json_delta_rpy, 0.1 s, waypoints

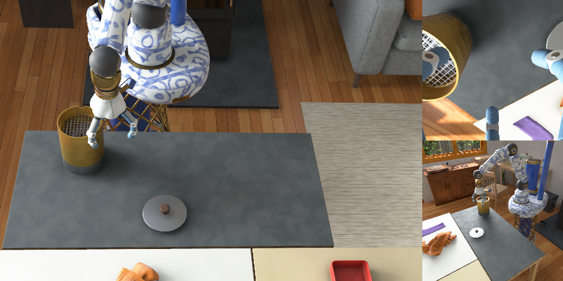R 391 -249 202, -1 -1 -100, 100 -3 -1, 100, tips 0 -61 146, 49 28 147, -49 28 147. Base. Camera 1459 -555 1441, -57 33 -75, 43 90 7

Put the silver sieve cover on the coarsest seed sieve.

{"arm": {"position": {"x": 48.7, "y": 32.1, "z": -10.0}, "rotation": {"roll": -0.2, "pitch": -0.5, "yaw": -5.0}, "grip": 0.57, "thumb": {"thumb_x": 0.0, "thumb_y": 7.5, "thumb_z": 0.0}, "index": {"index_x": -9.9, "index_y": -5.9, "index_z": 0.0}, "middle": {"middle_x": 9.9, "middle_y": -5.5, "middle_z": 0.0}}, "base": {"forward": 0.3, "left": 0.2, "turn_left": 0.0}}
